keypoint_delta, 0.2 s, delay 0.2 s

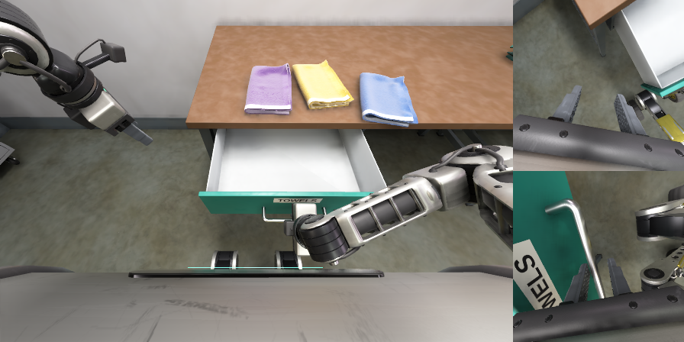R 110 495 134, 0 93 37, -1 37 -93, 30. L -274 286 287, 7 97 25, 72 13 -68, 53. Base. Head 0 58. Camera 1179, 0 85 53, 100 0 0

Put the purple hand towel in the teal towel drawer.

R470439520500518469500504455 L500500500 B500500500 E500500
